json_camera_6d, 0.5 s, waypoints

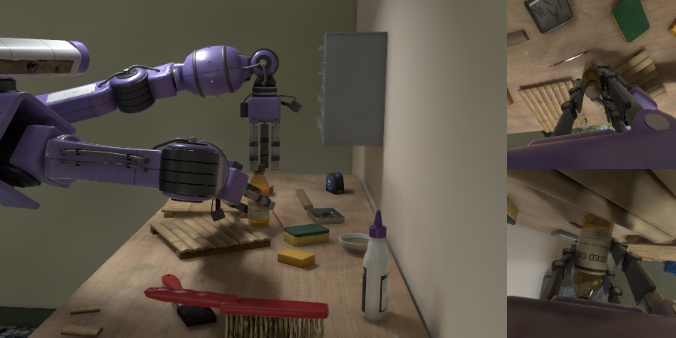R 15 86 1498, 62 35 70, -71 -12 69, 52. L 28 -20 1478, 0 99 17, -1 17 -99, 29. Camera 413, 0 -98 -18
{"right": {"position": [0.015, 0.086, 1.498], "rotation": [-0.328, 0.929, -0.173, -0.715, -0.124, 0.688], "gripper": 0.052}, "left": {"position": [0.028, -0.020, 1.478], "rotation": [1.000, 0.003, -0.012, -0.012, 0.170, -0.985], "gripper": 0.029}}

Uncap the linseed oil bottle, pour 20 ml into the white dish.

{"right": {"position": [0.016, 0.086, 1.498], "rotation": [-0.328, 0.929, -0.175, -0.714, -0.122, 0.690], "gripper": 0.046}, "left": {"position": [0.024, -0.021, 1.488], "rotation": [0.664, -0.130, 0.736, 0.748, 0.123, -0.652], "gripper": 0.000}}
